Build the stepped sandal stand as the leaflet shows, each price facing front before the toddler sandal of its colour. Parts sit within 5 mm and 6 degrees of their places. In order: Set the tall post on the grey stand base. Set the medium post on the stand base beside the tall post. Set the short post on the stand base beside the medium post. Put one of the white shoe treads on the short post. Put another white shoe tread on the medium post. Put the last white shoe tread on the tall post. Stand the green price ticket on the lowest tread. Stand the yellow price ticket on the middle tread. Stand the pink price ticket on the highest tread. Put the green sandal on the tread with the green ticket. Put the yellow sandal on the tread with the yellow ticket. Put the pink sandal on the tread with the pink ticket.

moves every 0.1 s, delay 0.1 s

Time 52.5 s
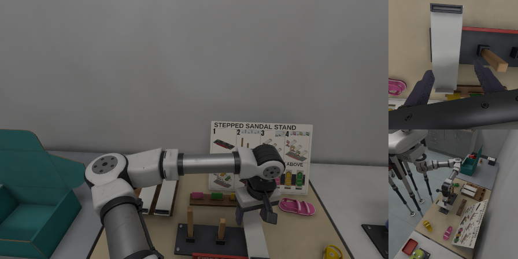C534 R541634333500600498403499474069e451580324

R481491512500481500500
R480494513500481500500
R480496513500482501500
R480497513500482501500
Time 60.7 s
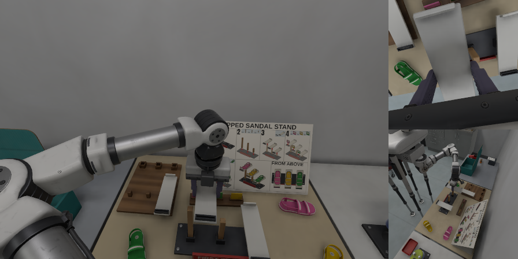C534 R510615338499600501600501492057e427560298

R531528482
R518530489
R507525496
R502514499
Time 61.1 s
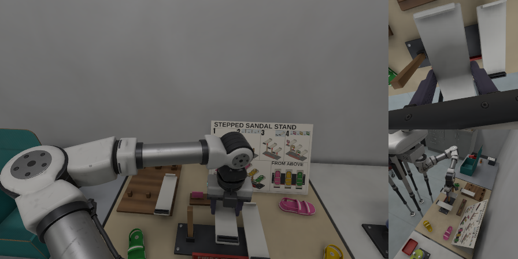C534 R521626332499600500600501493057e434561307

hold
hold
hold
R499501500
R498503500
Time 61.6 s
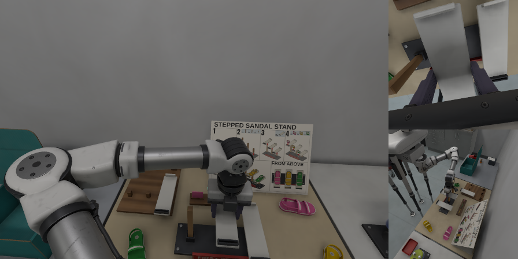C534 R522628332500600500600500493057e435563308

R497504499501500499500
R497504499
R498505499
R500505500
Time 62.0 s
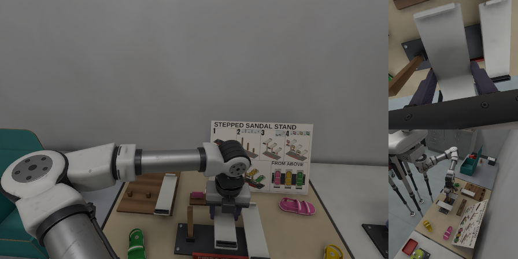C534 R521630331500600501600500493057e433564307

R500505500
R500505500
R500506500
R501506500
